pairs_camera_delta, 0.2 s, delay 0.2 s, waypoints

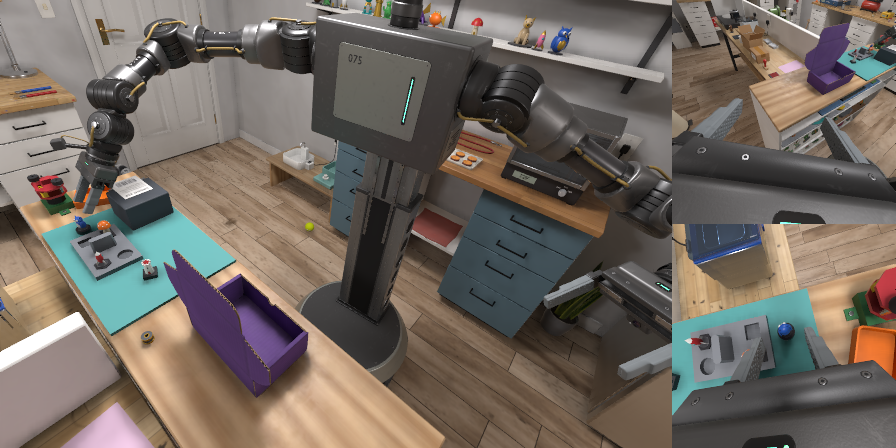R -650 -54 828, -46 87 17, -74 -48 47, 56. L 343 145 437, -91 41 2, -20 -49 85, 110. Base. Camera 1510, 9 -77 -63

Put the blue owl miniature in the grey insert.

R: position x=-8 y=+16 z=+3 rotation rx=+0.0 ry=+0.4 rz=+0.0 grip=-3 | L: position x=+0 y=+0 z=+0 | base forward=+0 left=+0 turn_left=+0.0
